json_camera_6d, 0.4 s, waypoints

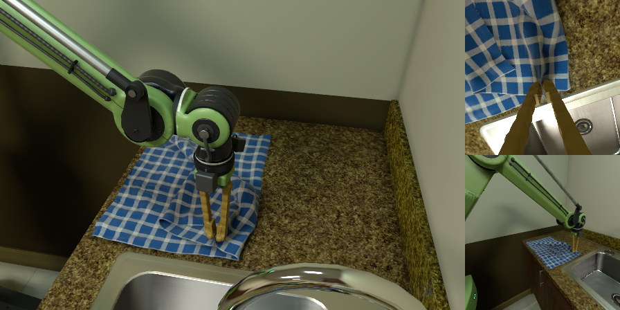R -31 146 815, 0 81 59, 94 20 -27, 2. Camera 1555, 0 -81 -59
{"arm": {"position": [-0.031, 0.146, 0.815], "rotation": [0.341, -0.553, 0.760, 0.940, 0.201, -0.275], "gripper": 0.002}}

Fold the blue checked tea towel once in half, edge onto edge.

{"arm": {"position": [-0.019, 0.171, 0.811], "rotation": [0.199, -0.576, 0.793, 0.980, 0.116, -0.162], "gripper": 0.000}}
